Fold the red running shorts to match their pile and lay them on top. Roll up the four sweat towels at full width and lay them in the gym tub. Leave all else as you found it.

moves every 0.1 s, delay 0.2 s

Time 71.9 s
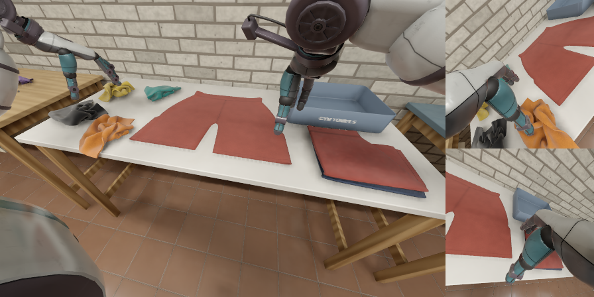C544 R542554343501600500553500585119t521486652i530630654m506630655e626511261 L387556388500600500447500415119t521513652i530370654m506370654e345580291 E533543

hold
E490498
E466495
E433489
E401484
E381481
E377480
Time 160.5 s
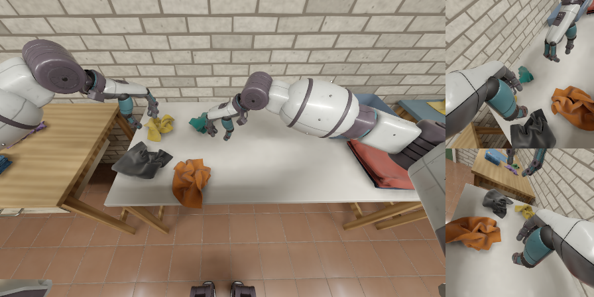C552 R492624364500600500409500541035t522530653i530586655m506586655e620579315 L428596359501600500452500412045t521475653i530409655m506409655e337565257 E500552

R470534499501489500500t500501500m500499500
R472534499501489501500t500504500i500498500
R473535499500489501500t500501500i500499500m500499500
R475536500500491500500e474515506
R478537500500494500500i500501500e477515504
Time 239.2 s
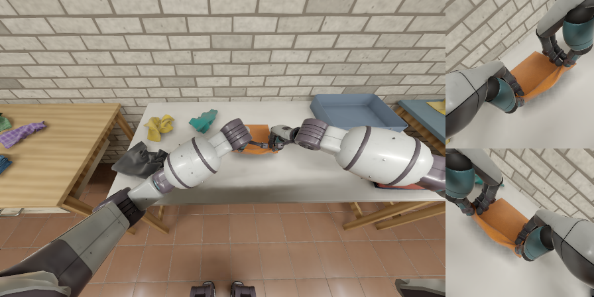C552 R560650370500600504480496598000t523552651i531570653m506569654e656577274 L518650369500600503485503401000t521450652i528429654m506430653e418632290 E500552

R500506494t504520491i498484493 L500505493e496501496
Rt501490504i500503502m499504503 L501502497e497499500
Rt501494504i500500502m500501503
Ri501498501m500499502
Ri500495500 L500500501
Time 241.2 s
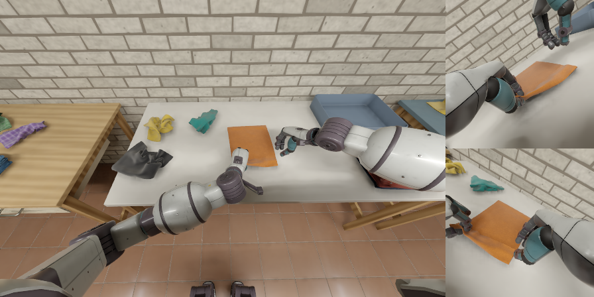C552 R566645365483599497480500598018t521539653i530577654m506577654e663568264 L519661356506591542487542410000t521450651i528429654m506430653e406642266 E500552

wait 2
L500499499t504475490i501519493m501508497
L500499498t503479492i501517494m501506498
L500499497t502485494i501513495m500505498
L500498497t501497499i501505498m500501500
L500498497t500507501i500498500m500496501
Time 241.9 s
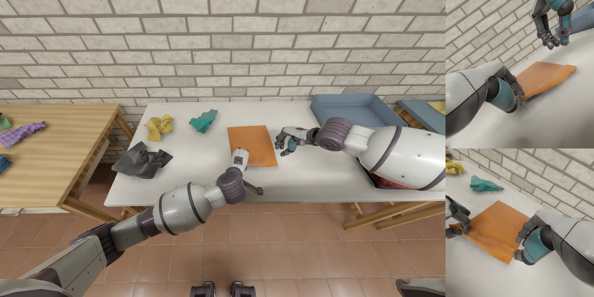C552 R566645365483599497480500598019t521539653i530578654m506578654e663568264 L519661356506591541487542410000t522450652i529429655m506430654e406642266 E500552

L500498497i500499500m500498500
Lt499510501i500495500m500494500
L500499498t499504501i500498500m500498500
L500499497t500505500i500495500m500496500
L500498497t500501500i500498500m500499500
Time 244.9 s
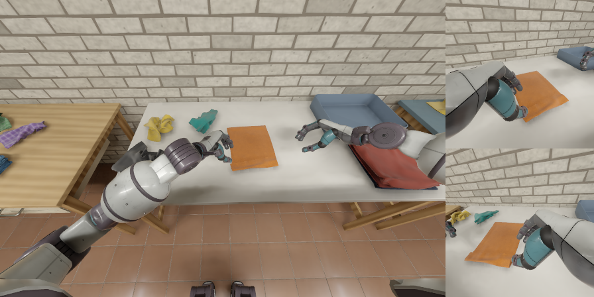C552 R585629363435576497494499600046t521525653i530591654m505591654e672552243 L502633354558581509502509400046t521475653i530409655m506408654e382631259 E500552

R504498501500502504500t500498500m500501500 L481490513495500491500t500502500i500499500
R502500500500501503500i500502500m500502500 L486493511496500493500i500498500m500498500
R501501500500501502500 L491495508497500495500
L495498504
R501500500500500501500
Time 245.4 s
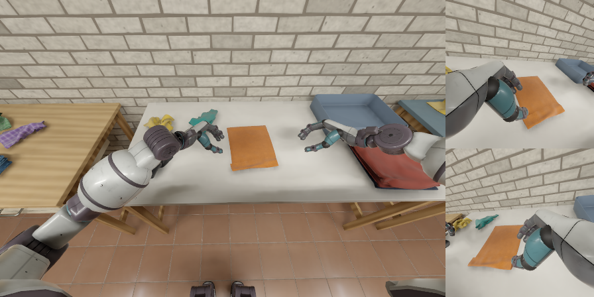C552 R587628363430571498497500600051t521522653i530594655m505594654e672551242 L493628360570571502502501400051t521478653i530406655m506406654e374626258 E500552

hold
hold
hold
R499500500
B500498500
B502494500
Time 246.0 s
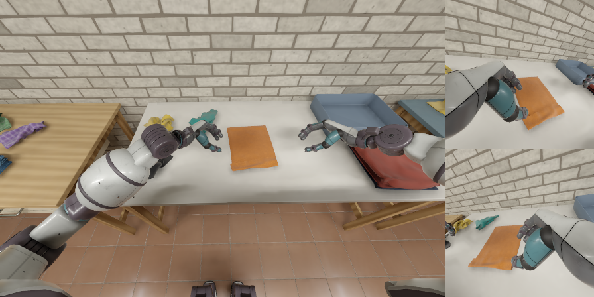C552 R587628363429570498497500600052t521522653i530594655m505594654e672551242 L492628361571571502502500400052t521478653i530406655m506406654e373625258 E500552

B504488500
B505481500
B506475501
B508470501
B509467500
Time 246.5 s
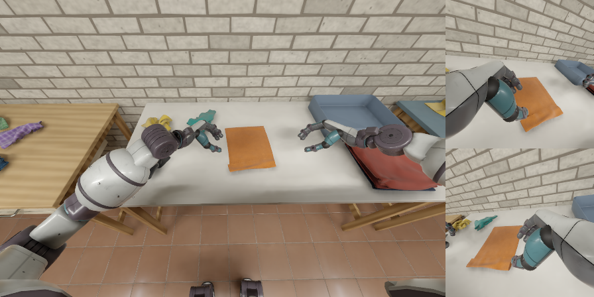C552 R587628363429571498497500600052t521522653i530594655m505594654e673551242 L493628361571571502503500400052t521478653i530406655m506406654e374625258 E500552

B509466500
B509466501
B509467501
B508468500
B507472500
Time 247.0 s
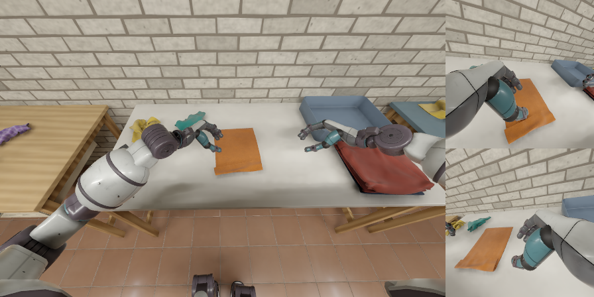C552 R586628363429570498497500600052t521522653i530594655m505594654e672551241 L492628360571571502502500400052t521478653i530406655m506406654e373625258 E500552

B506477500
B505482500
B503488500
hold
hold
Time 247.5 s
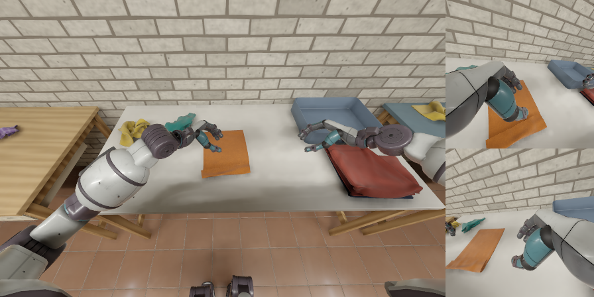C552 R586628363429570498497500600052t521522653i530594655m505594654e671551241 L492628360570571502502500400052t521478653i530406655m506406654e372625258 E500552

hold
hold
hold
hold
R501500500
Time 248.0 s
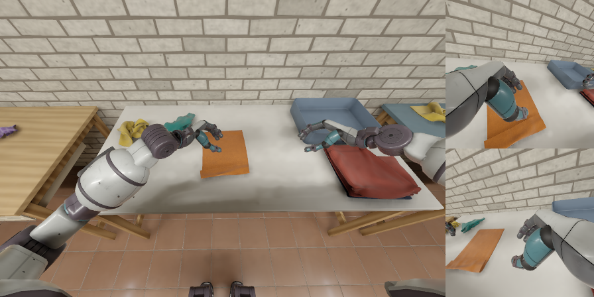C552 R587628363429570498497500600052t521522653i530594655m505594654e673552242 L493628361571571502503500400052t521478653i530406655m506406654e373625258 E500552

hold
hold
hold
hold
Lt500504501i499496501m500504498
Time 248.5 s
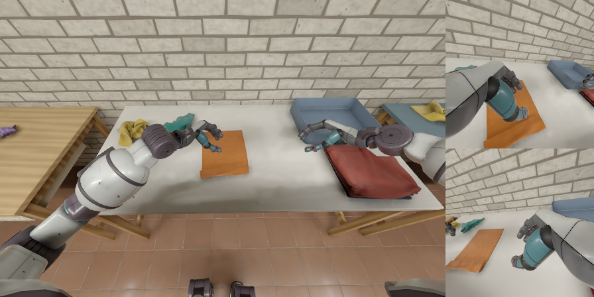C552 R587628363429570498497500600052t521522653i530594655m505594654e672551242 L493628361571571502502500400052t521478653i530406655m506406654e373625258 E500552

Lt500514502i497485502m500520487
Lt500526501i494477501m502537464
Lt501529498i493471497m502532451
Lt501522497i495480496m502518456
Lm501504475
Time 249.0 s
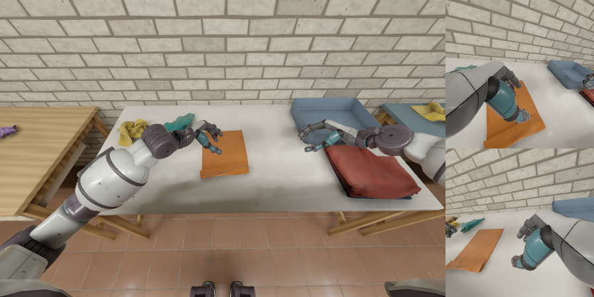C552 R587628363429570498497500600052t521522653i530594655m505594654e672551241 L493628360571571502503500400062t521492655i527391657m506428639e373625258 E500552

Lm501501490
Lm500500496
hold
Rt500499500i499501500m500499500
Rt500492502i498509502m501488494
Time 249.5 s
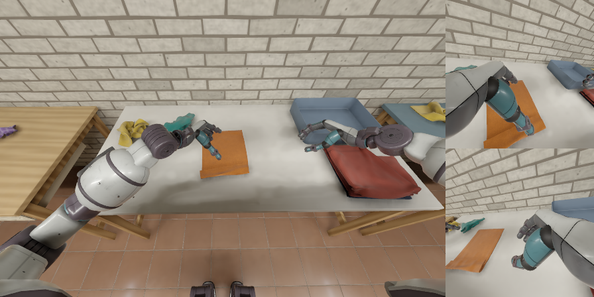C552 R587628363429570498497500600052t521522653i530594655m505594654e672551241 L493628360571571502502500400084t522514652i522374654m508445593e373625258 E500552

Rt500480502i495521502m501473478
Rt501474501i493530499m502464456
Rt501473497i494521497m502474450
Ri496514496m502488464
Rm501499485
Rm500500494
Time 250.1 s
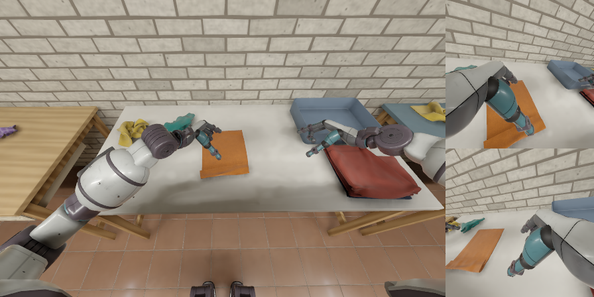C552 R587628363429570498497500600075t521495654i523624655m508557611e672551241 L493628360571571502502500400084t522514652i522374654m508445593e373625258 E500552

Ri500503499
hold
hold
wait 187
R482491506501504507500t500507501i500497501 L488491507501497493500t499492502i499504501
R464482513502508514500t500511501i500493502 L476482513502495486500t499488502i499507501
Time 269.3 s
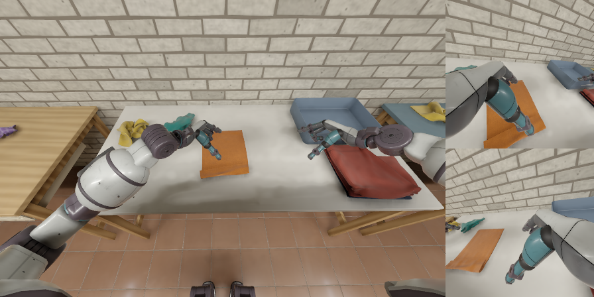C552 R587628363429570498497500600085t522486652i522629653m508555593e672551241 L493628360571571502502500400084t522514652i522374654m508445593e373625258 E500552

R455479515503509516500t500513501i500490502 L470479515503495483500t500486501i500509500
R455478515505509516500t500511500i500489501 L470479515505495482500t500489500i500508499
R456479514508508517500t500511500i500490500 L472480515507495482500t500491499
R458480514510508516500t500511500i500490500 L474481515508495483500t500491500i500505499
R459482513511508516500t500511500i500490500 L476481514510495484500t500490500i500507500
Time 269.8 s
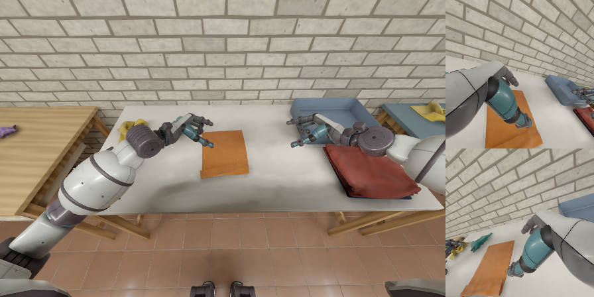C552 R569619369416553510509496599066t522501653i522618655m508555593e671557247 L482619367584553510510504401062t521499654i522386656m508445593e368623249 E500552

R460482513513508515500t500511500i500490500 L477482514512495484500t500490500i500510500
R463486511514509514500t500510500i500490500 L478485512513495484500t500490500i500511500
R466486511516509513500t500503500i500490500e478554510 L479486512514494485500t500492500i500510500
R470488509517507509500t500502500i500496500 L483488510515496490500t500494500i500507500m500500499
R475490508517504503500t500502500i500496500 L487489510516498495500t500502500i500501500m501500500
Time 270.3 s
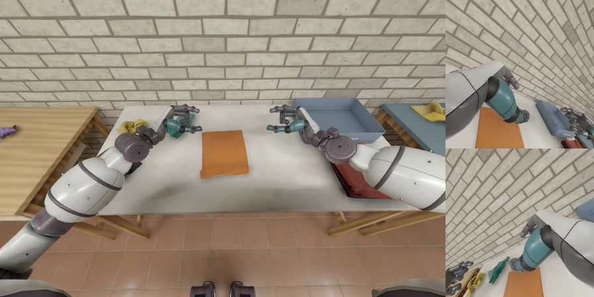C552 R547608377408524531526481595041t522517653i522602655m508555593e664577254 L470608374594524525521519404042t521484653i522398655m508445593e363621241 E500552

R481491508518501497500t500507499i500493499m500500499 L489490509518499501500t500501500i500501500
R485494506519499492500t500499500i500498500m501500500 L492494507520501505500t500496499i500506499
R491496504521497489500t500501500i500498500 L495496505523502508500t501484498i502516498m500500497
R496498502523496488500t499499500i499502500m500500501 L497498504525503509500t500499500i500499500m499500501
R498501501525496487500 L500500502526504510500i499494501
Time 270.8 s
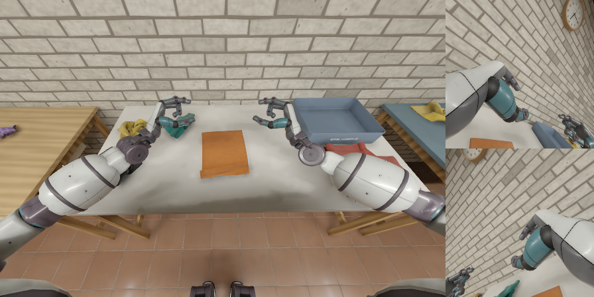C552 R535602381409511540531452582031t522522653i522593655m508555592e654596259 L462602379594511533525548416035t521480653i522405654m509445592e354608248 E500552

R499500501526496487500i500501500e499489519 L501500502527504510500m500500502
R499501501525495487500 L500501502527504511500
R500501501525495487500 L500501502526504511500
R500500501525495487500 L501500502526504510500
R501500501525495486500 L501500502526505510500
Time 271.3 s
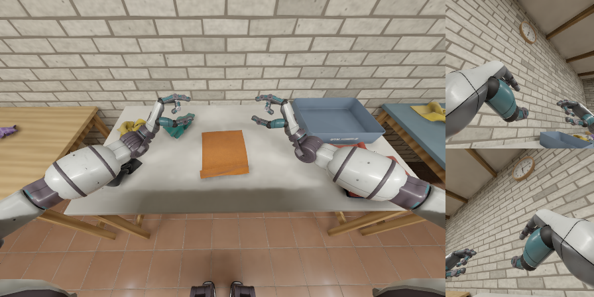C552 R533601382409513540511415552033t521521653i522595655m508555593e652594267 L461601381593513534507585448033t521479653i521405655m509446593e353601259 E500552

R501500502525495486500 L500500502526505511500
R501500502526494486500 L500499503527505511500
R500500502527494486500 L500500503528505511500
R500500503527494486500 L501500502529505512500
R501500503528493485500e495486521 L501500502529506512500
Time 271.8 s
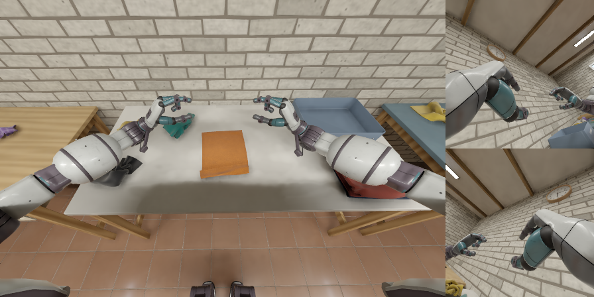C552 R533601382409516539485401506033t521521653i522595655m508555593e649590276 L461601382593516534485599495034t521479653i521405655m509446593e357600269 E500552

R502499503529493485500 L500498502529506512500
R501499503529493485500 L500499502530506513500
R501499502529493485500 L501499502531507513500
R501498503530493484500 L501498502531507513500
R501499503530493484500 L501499502531507513500
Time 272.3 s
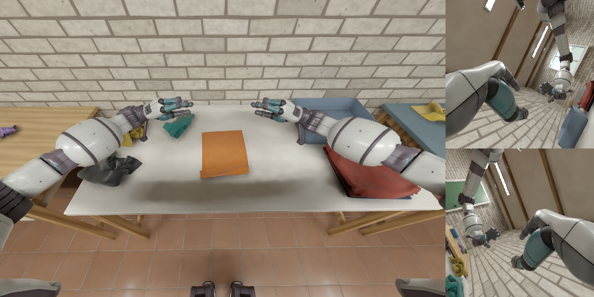C552 R533602383409518538464420453033t521521653i522595655m508555593e646585285 L461602382592519535465580548034t521479653i521405655m509446593e360596279 E500552

R501499503530492484500e499480515 L500499502532507513500
R501499503531492484500 L500499502532508514500
R501498503531492484500 L500499502532508514500e498479512
R500499502531491483500 L501498502532508514500
R500499502531491483500 L501499502532508514500
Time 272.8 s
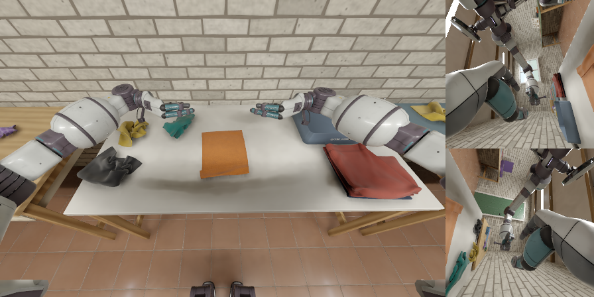C552 R533601384410521538458471414033t521521653i522595655m508555593e645576292 L461601383591521535460529587034t521479653i521405655m509446593e362589287 E500552

R500499503528492485500 L500500502529507513500
R500498502517495490500 L499499501518504508500
R500499501 L499499501506501504500
R500500500501500499500
hold
